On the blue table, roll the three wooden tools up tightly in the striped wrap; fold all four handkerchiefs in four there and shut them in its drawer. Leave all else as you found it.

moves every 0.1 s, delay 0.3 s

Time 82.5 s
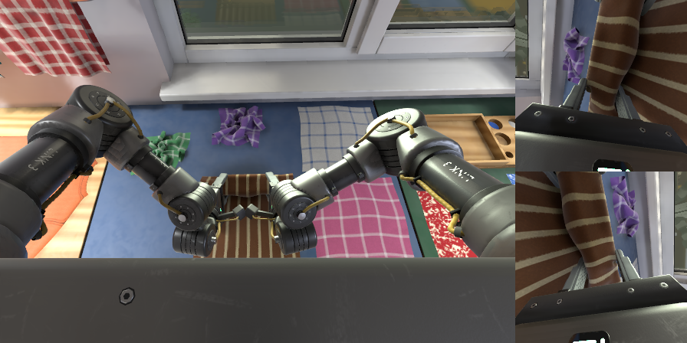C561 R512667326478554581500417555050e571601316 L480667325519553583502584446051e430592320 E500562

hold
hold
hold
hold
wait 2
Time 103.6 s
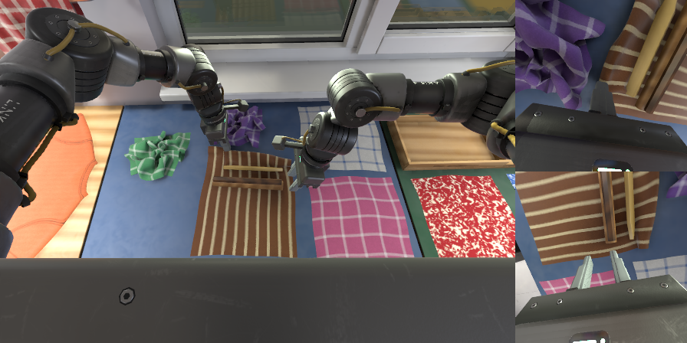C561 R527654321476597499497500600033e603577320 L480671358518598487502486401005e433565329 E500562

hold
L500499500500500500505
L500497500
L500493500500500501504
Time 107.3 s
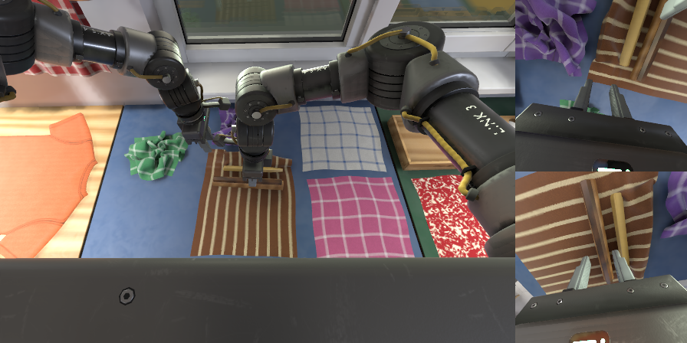C561 R500661328497600500505500600041e558569328 L468657352514599500497500400032e416551328 E500562

R499513500
R500512500
R500511500
R500511500
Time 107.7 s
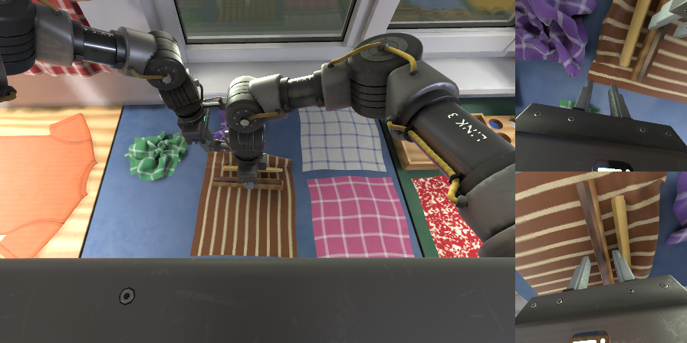C561 R498667328500600500506500600041e553572327 L468657352514599500497500400029e416551328 E500562

R500510500
R500507500
R500504500
hold
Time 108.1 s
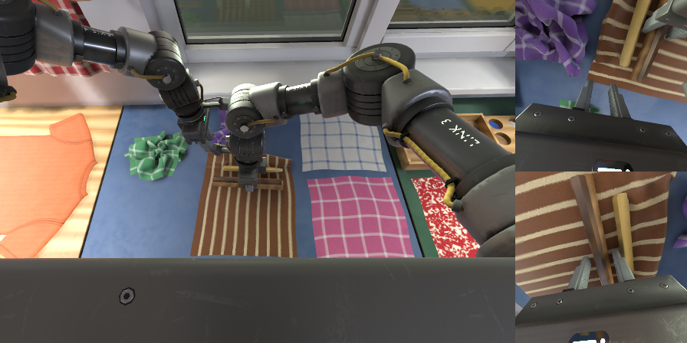C561 R498672328500600500506500600041e552576326 L468657353514599500497500400029e416551328 E500562

hold
R500500500500500500497
hold
R500500500500500500497
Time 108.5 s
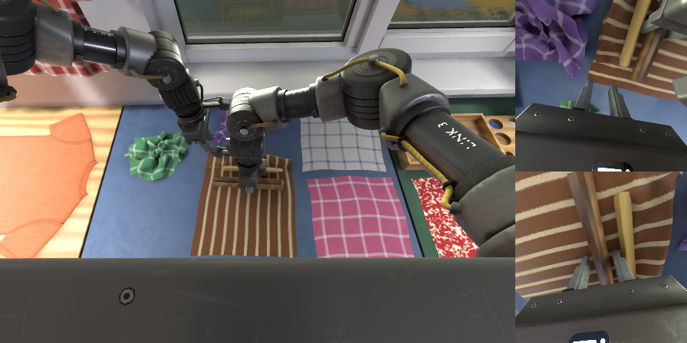C561 R498674329500600500506500600041e552577325 L468657353514599500497500400029e416551328 E500562

R500500500500500500496
hold
R500500499500500500497
hold
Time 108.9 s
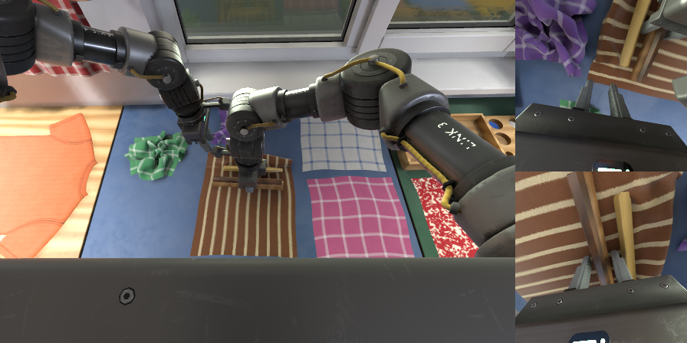C561 R498674329500600500506500600034e552577325 L468657352514599500497500400029e416551328 E500562

R501500500500500500497
hold
R500500500500500500497
hold
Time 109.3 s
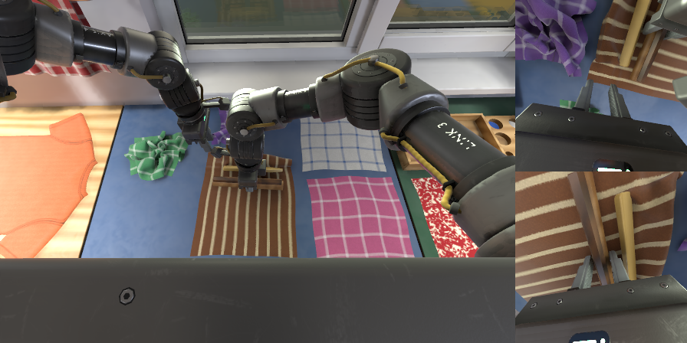C561 R498674328500600500506500600028e552577325 L468657353514599500497500400029e416551328 E500562

R500500500500500500497
hold
R500500500500500500497
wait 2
R500498500
R500495500
R500493500
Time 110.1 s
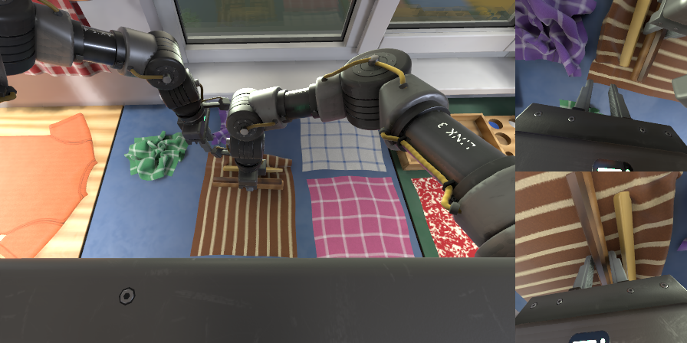C561 R498674329500600500506500600027e552577325 L468657353514599500497500400029e416551328 E500562

R500492500
R501492500
R501492500
R501493500
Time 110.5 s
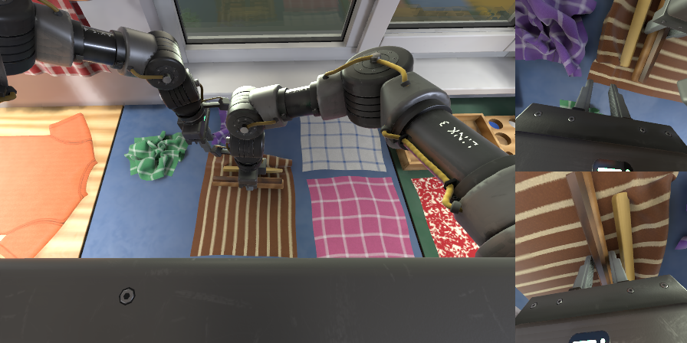C561 R498672328500600500505500600027e552576325 L468657352514599500497500400029e416551328 E500562

R500494500
R500494502
R501494504
R501494507
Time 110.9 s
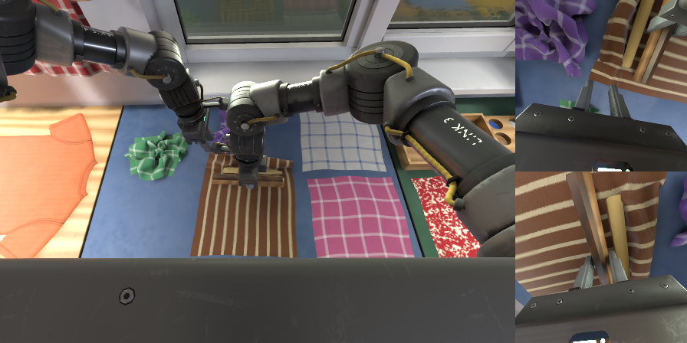C561 R498669329500600500506500600027e553574326 L468657352514599500497500400029e416551328 E500562

R502495509
R502496510500499500500
R502498510
R501499510e498494501
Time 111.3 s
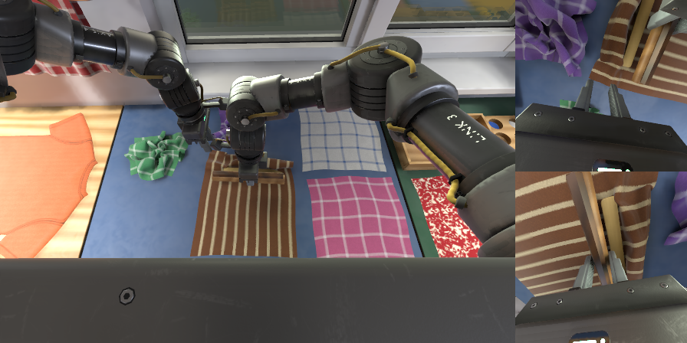C561 R499667331500600500506500600027e553573327 L468657353514599500497500400029e416551328 E500562

R501499510
R500499510
R501500510
R501501509
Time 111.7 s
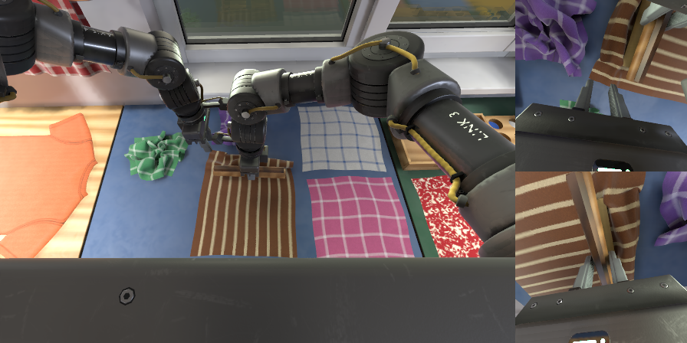C561 R499667335500600500505500600027e553571327 L468657352514599500497500400029e416551328 E500562

R501501509500499500500
R500501507
R500501505
R500502502
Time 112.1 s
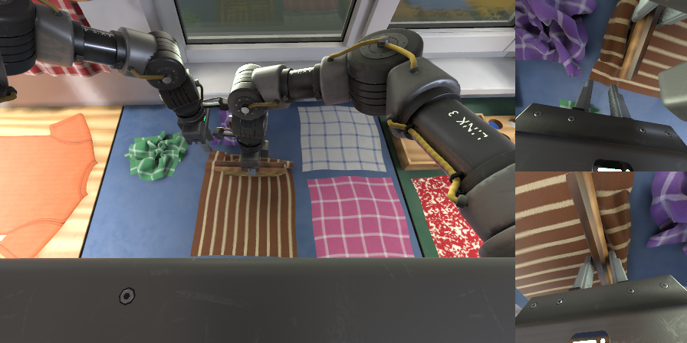C561 R500667339500600500505500600027e552570327 L468657352514599500497500400029e416551328 E500562

R500502500
R500503499
R500503499
R500504498
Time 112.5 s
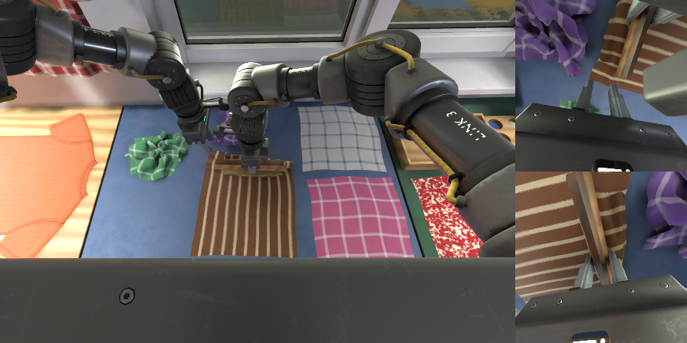C561 R500668340500600500504500600027e552571327 L468657352514599500497500400029e416551328 E500562

R500503497
R501503496
R501503496
R501503497
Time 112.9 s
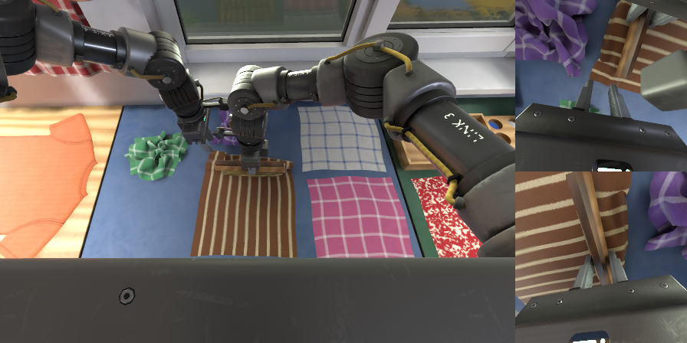C561 R500669340500600500504500600027e551572327 L468657352514599500497500400029e416551328 E500562

R500502497
R500502497
R500502497
R500502498
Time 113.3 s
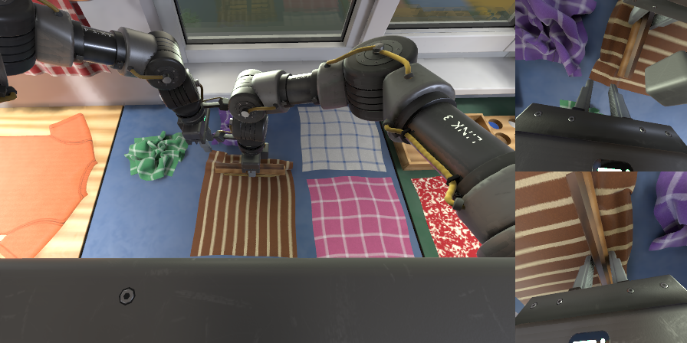C561 R500671338500600500504500600027e552573326 L468657353514599500497500400029e416551328 E500562

R500502498
hold
hold
hold
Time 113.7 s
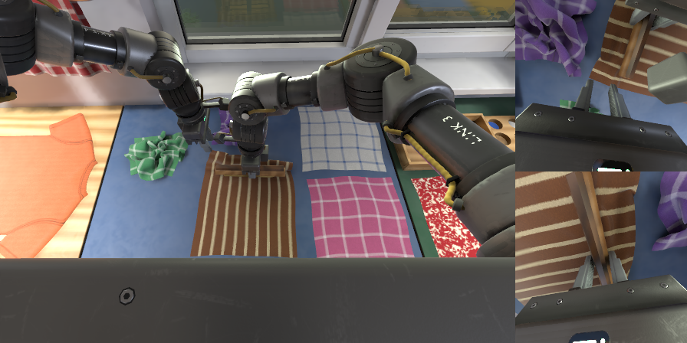C561 R500671338500600500504500600027e552573326 L468657353514599500497500400029e416551328 E500562

hold
R500500500500500500510
hold
hold
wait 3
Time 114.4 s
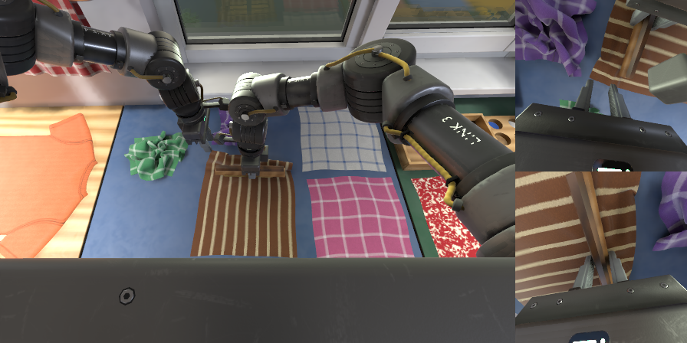C561 R500671337500600500504500600033e552574326 L468657353514599500497500400029e416551328 E500562

R500499500
R500496500
R500492500
R500489500
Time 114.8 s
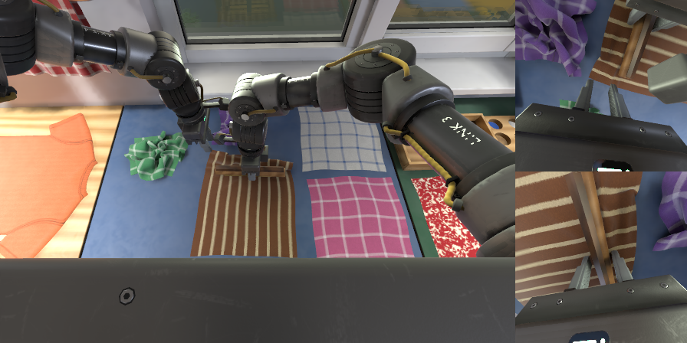C561 R500672337500600500504500600037e552574326 L468657352514599500497500400029e416551328 E500562

R500486500
R500484499
R500484499
R501486500
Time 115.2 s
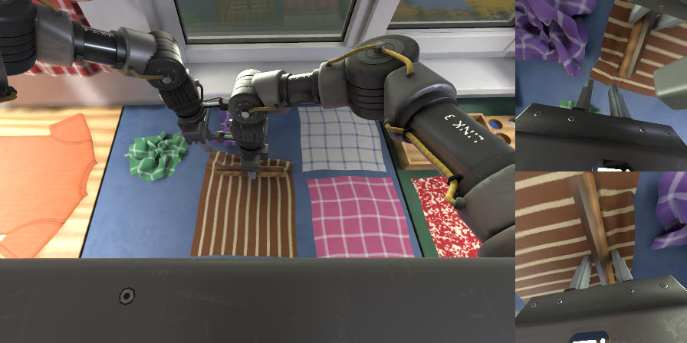C561 R500669337500600500504500600037e552572327 L468657352514599500497500400029e416551328 E500562

R503488501
R506490502500500501500
R513492503500500502496
R520493505500500503500
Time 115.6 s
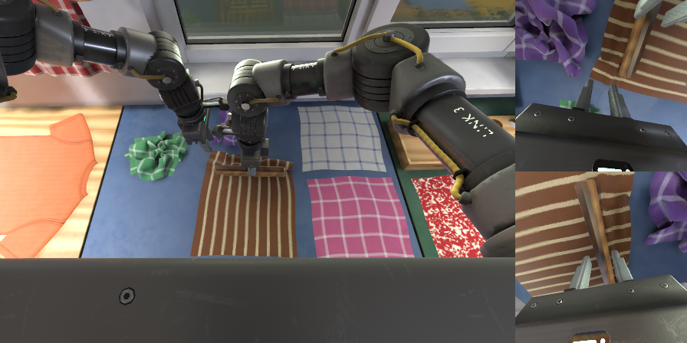C561 R500663337500600500504500600037e554568328 L468657353514599500497500400029e416551328 E500562

R527493507500500503500
R530494508500500504500e537492503
R530495508500500504496
R529497508499500504500
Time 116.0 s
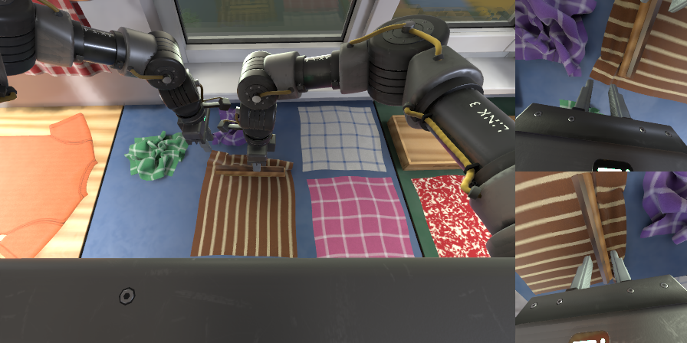C561 R505659339498600501504499600033e561566329 L468657353514599500497500400029e416551328 E500562

R527498508499500504500
R525500508500500503500
R523502509500500503500
R521504508500500503500
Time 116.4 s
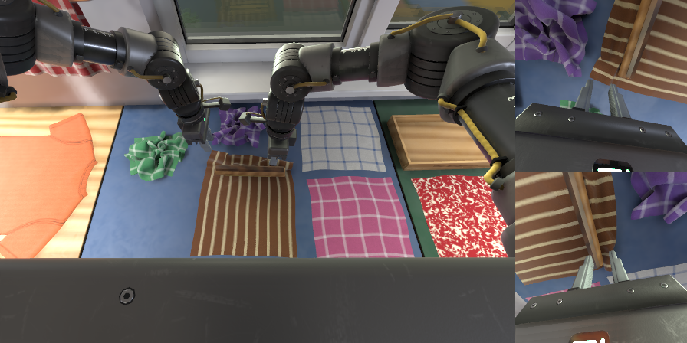C561 R516657342493600501504500600029e575564330 L468657353514599500497500400029e416551328 E500562

R519504508500500503500
R516504506
R511503504500500501500
R505501501
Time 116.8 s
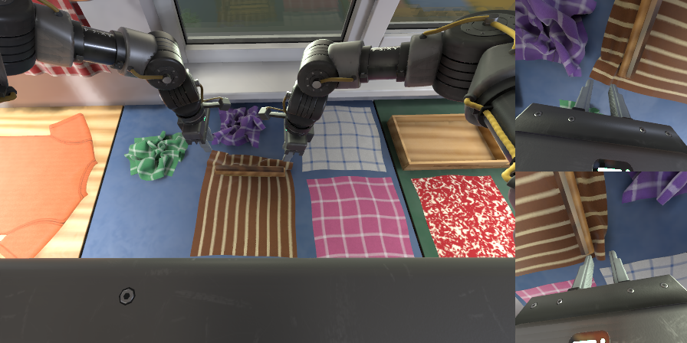C561 R525658345488599500504500600029e586564328 L468657353514599500497500400029e416551328 E500562

R501500500
hold
hold
R501500499500500501500 L509500496500500501503
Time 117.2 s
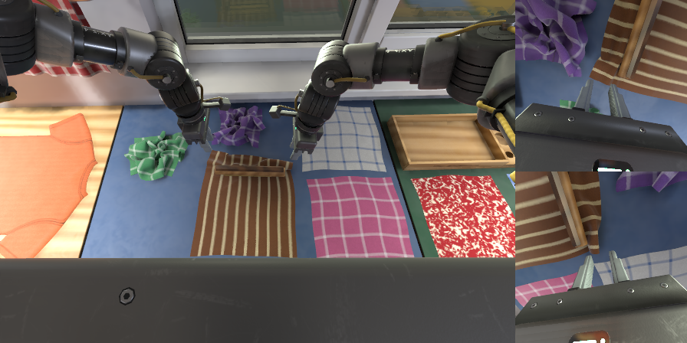C561 R530659347486599500504500600029e591565327 L468657352514599500497500400029e415551328 E500562

R502500498500500502500 L518500491500500502506
R503501497501500503500 L528499487500500503500
R505501496501500504500 L531499485500500503500
R505501496500500504500 L533500484500501504500e533500504
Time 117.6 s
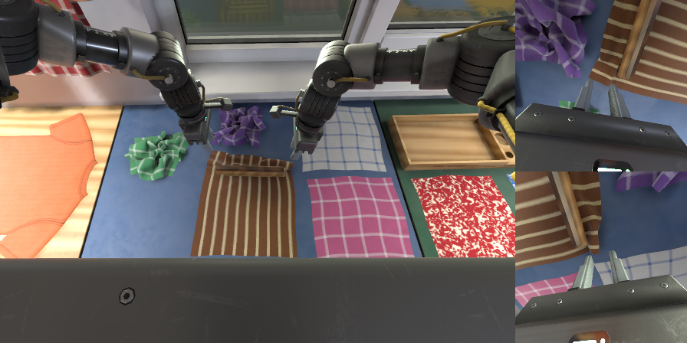C561 R530659347486599500504500600029e592565327 L471657352514599500497500400030e417551328 E500562

R504501496500500504503 L533500484500501503505e536499505
R503501497500500504500 L532500485500500503500
R503502497500500504500 L529501485500500503500
R503500498 L525499487500500503500
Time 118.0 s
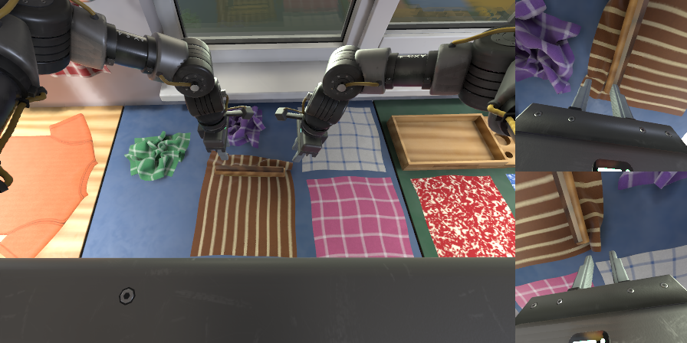C561 R532661345481598501504500600029e596567325 L482658346509600500496500400040e427553330 E500562

R502501497500500502500 L520500489500501504500
L514504491
L510508493500500503503
L506513495500500503500
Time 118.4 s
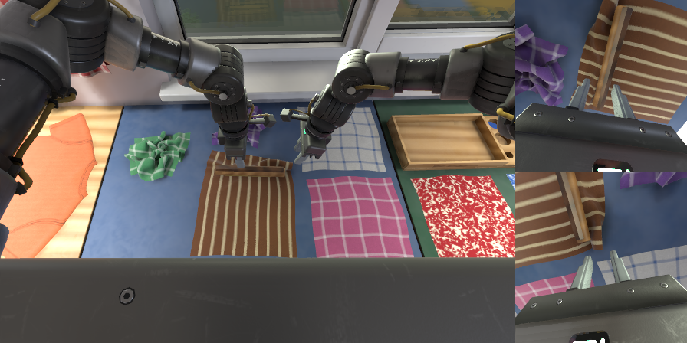C561 R533660344477597501504500600032e600567323 L493658340505600500496500400040e439552331 E500562

L504515496
L501516498501500501500
R500500500 L500515499
L500514500
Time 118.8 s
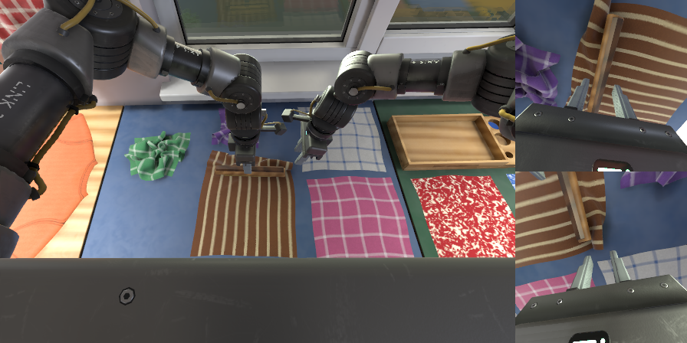C561 R533660344476597501504500600032e602568323 L497661338501600500496500400043e447555330 E500562

L500514500500500500500
L500513500
L500511500
L500509500
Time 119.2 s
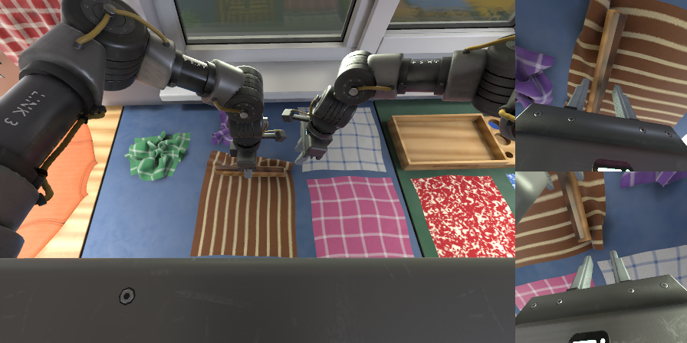C561 R533660344476597501504500600032e602568323 L497667337500600500496500400043e449559330 E500562

L500506499
hold
L500501500
L500500500500500500497
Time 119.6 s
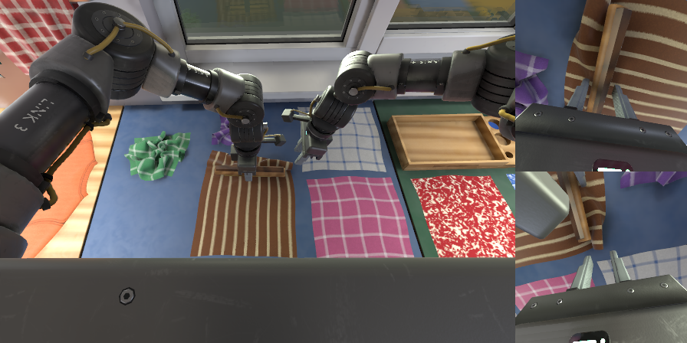C561 R533661344476597501504500600032e602568323 L497672337500600500496500400043e450563329 E500562

hold
hold
L500500500500500500497
hold
L500500500500500500497
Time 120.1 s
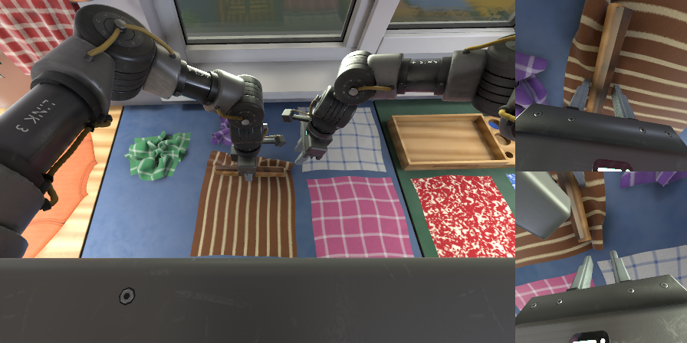C561 R533661344476597501504500600032e602568323 L497672337500600500496500400040e450564329 E500562

hold
L500500500500500500497
hold
L500500499500500500497
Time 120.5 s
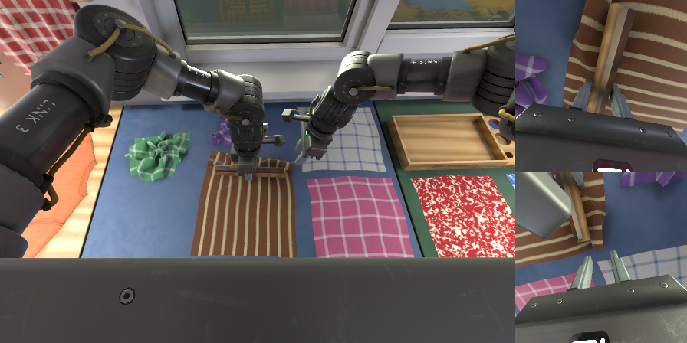C561 R533661344476597501504500600032e602568323 L497672337500600500496500400034e450564329 E500562

hold
L500500500500500500497
hold
L500500500500500500497
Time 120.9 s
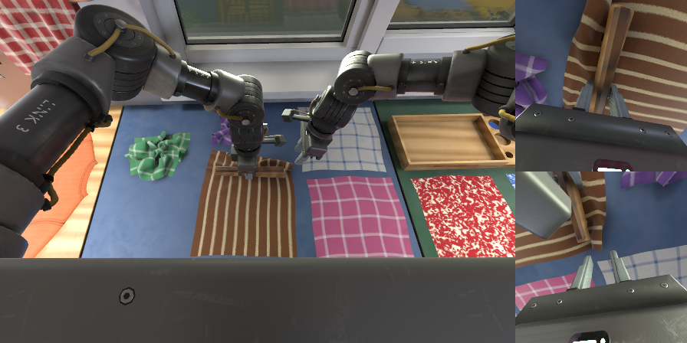C561 R533661344476597501504500600032e602568323 L497672337500600500496500400028e450564329 E500562

hold
L500499500500500500497
hold
hold
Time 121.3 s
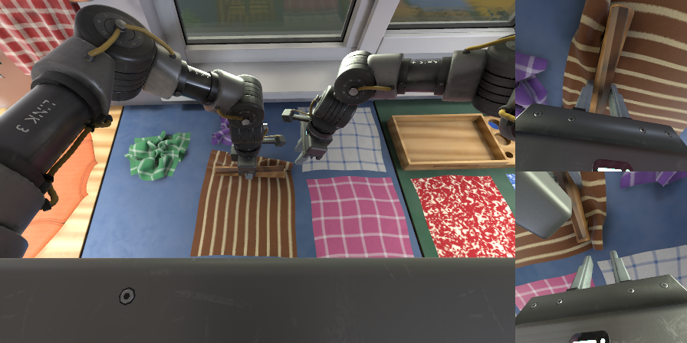C561 R533661344476597501504500600032e602568323 L497672337500600500496500400028e450564329 E500562

hold
L500498500
L500496499
L500494499e501492501
L500493500
L500492500
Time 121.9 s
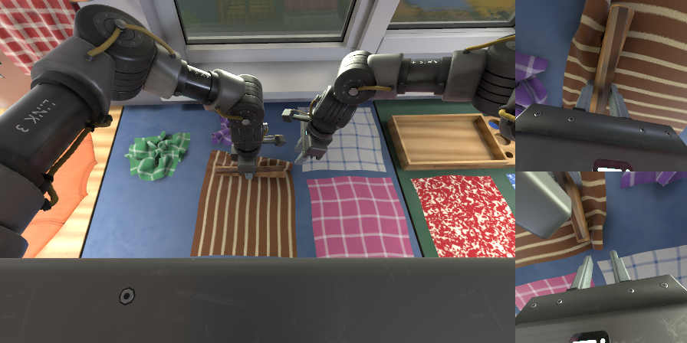C561 R533661344476597501504500600032e602568323 L497672337500600500496500400028e450564329 E500562

L500493500
L500494500
L500495500
L500497498
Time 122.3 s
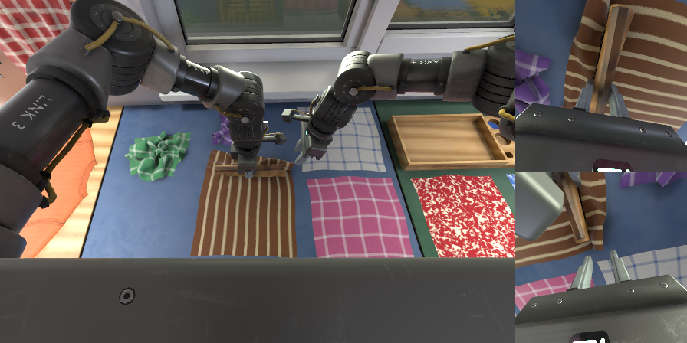C561 R533661344476597501504500600032e602568323 L497669337500600500496500400028e450561329 E500562

L500498496
L500499492
L499499490
L499499487500499500500
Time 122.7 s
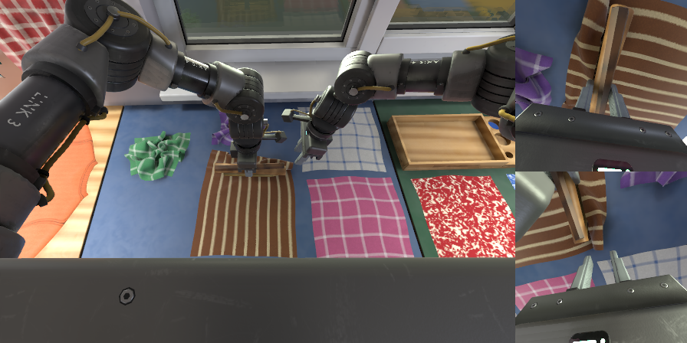C561 R533661344476597501504500600032e602568323 L498667337500600500496500400028e450560330 E500562

L499499485
L500499485
L500499485
L500500484
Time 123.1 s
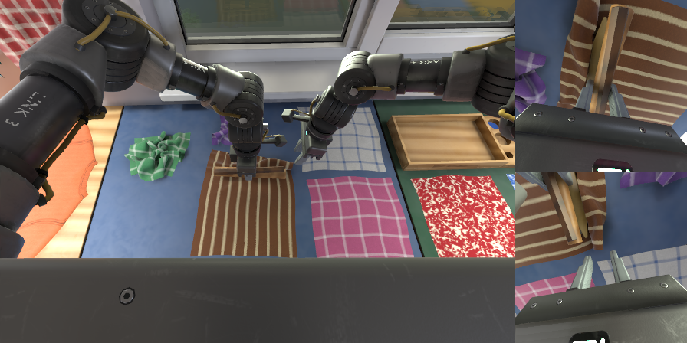C561 R533661344476597501504500600032e602568323 L497667334500600500496500400028e449560330 E500562

L500501482500499500500
L500501481
L500502479
L499502478e504503499
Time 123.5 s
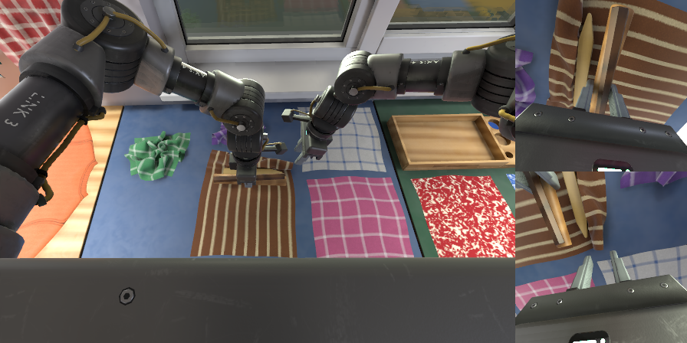C561 R533661344476597501504500600032e602568323 L497667327500600500496500400028e449560330 E500562

L499503478e504504499
L499503480e504504499
L500504482499499500500e503506499
L500504486
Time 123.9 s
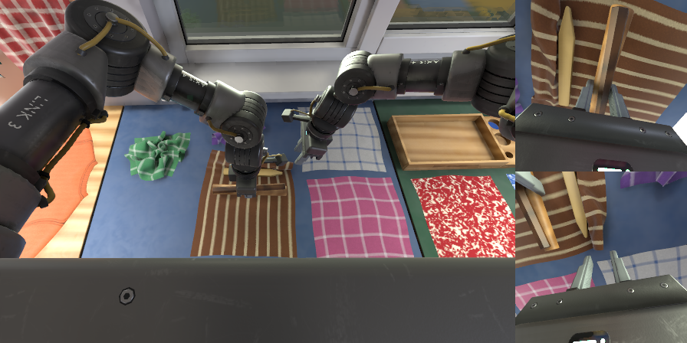C561 R533661344476597501504500600032e602568323 L497668319500600500498500400028e449562329 E500562

L500504490
L500504494
L500505496
L500506498
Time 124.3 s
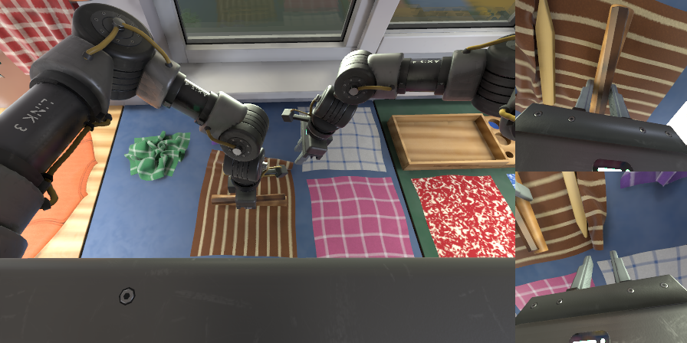C561 R533660344476597501504500600032e602568323 L497669312500600500498500400028e450564329 E500562

L500507498
L500507499
L500506499
L500504499
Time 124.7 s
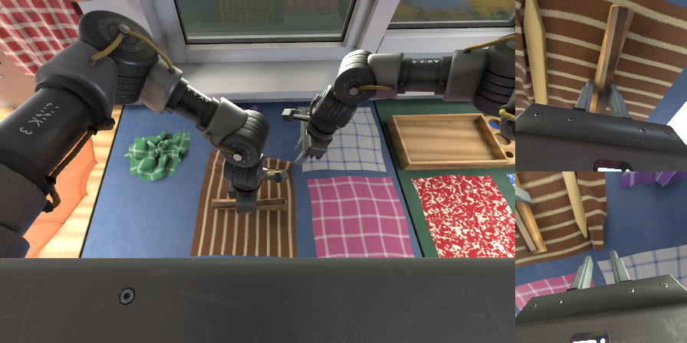C561 R533660344476597501504500600032e602568323 L497671311500600500498500400028e451566329 E500562

L500503499500500500512
hold
hold
L500500500
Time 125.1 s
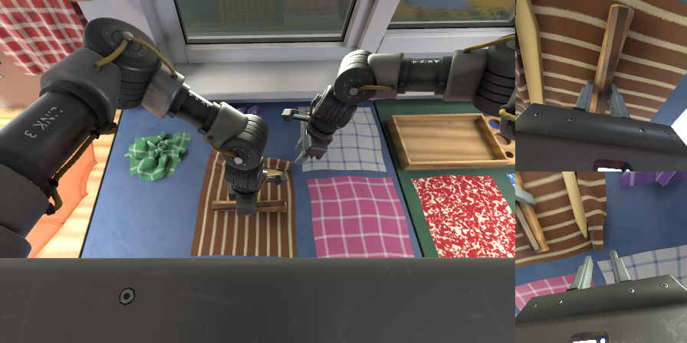C561 R533660344476597501504500600032e602568323 L497674310500600500498500400028e451568328 E500562

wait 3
L500497500
L500495500
L500491500
L500488499500500500497
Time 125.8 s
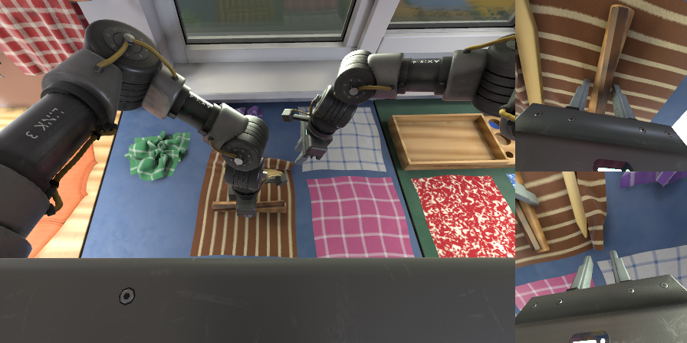C561 R533660344476597501504500600032e602568323 L497674310500600500498500400040e451568328 E500562

L500484500
L499484500
L500485500
L500487500500500500496e500486502
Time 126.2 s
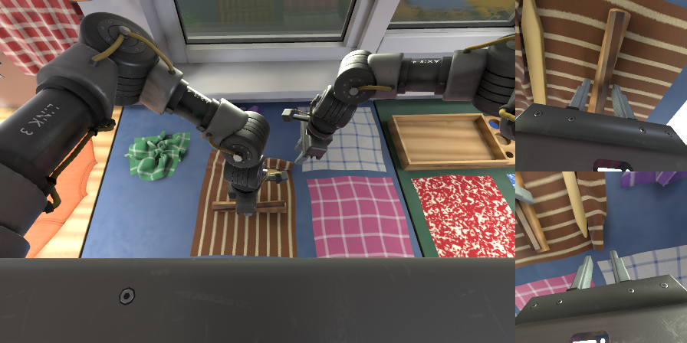C561 R533660344476597501504500600032e602568323 L497670310500600500498500400040e451566329 E500562

L499488504502500499500
L497489507504501498500
L494490513506501496500
L492491518508501494497
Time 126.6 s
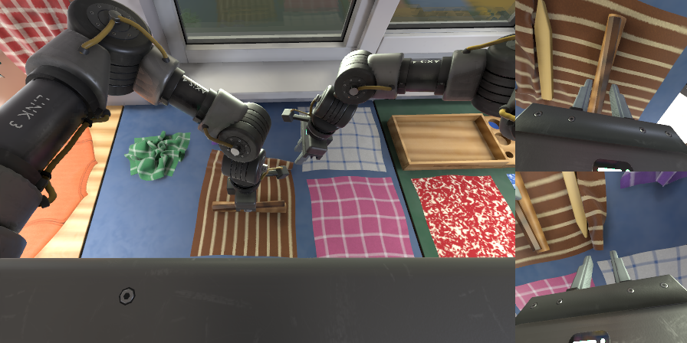C561 R533660344476597501504500600032e602568323 L497665310500600500498500400033e450561329 E500562

L491492522509501493500
L491493522510501493497
L493493520509501494500
L494495514507501495497
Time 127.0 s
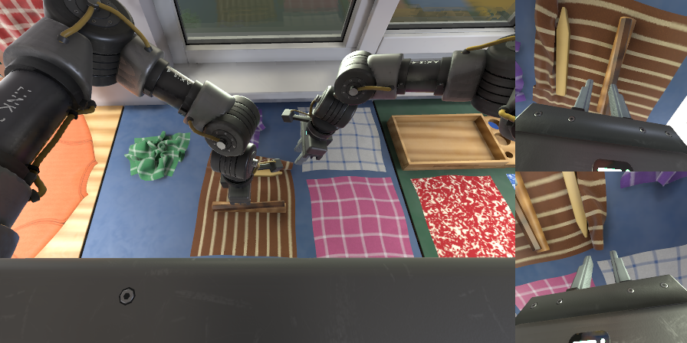C561 R533661344476597501504500600032e602568323 L495661316506599509497509400030e445558330 E500562

L497497508
hold
L500500501501500500500
hold
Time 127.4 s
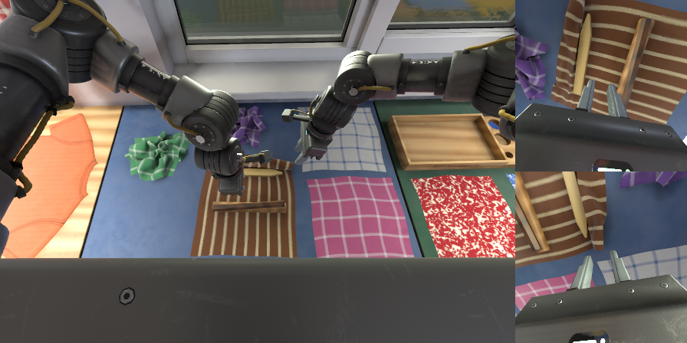C561 R533661344476597501504500600032e602568323 L492659323514597520497520402024e436556331 E500562

hold
hold
R497503499500500498500
R493506498500501496503
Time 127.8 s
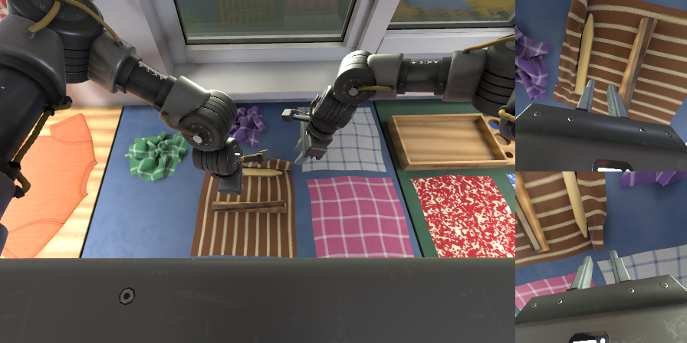C561 R533661344476597501504500600032e602568323 L492659324515597521497521402024e435556331 E500562

R490509498500501495500
R490509498500500495500
R492510498500500495500
R493510498500500495500
